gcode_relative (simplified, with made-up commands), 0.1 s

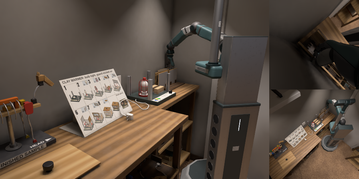R 701 218 131, 41 47 -78, -50 -60 -62, 0, tips 18 46 121, 22 57 101, 5 61 107. Base. Camera -1205 867 471, 95 -16 -27, -17 -99 0

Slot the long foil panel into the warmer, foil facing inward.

G91 G1 X4.9 Y-4.7 Z0.0
